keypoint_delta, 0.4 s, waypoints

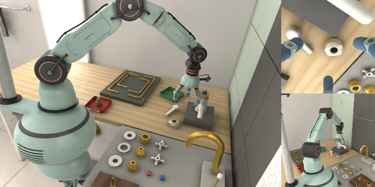R 255 551 818, 0 100 1, -33 1 -94, 85, tips 0 -50 146, 44 25 147, -43 25 147. Base. Camera 696, 2 54 84, 100 -4 0

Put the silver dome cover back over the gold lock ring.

R454588474474501501521501500t500500500i500500500m500500500
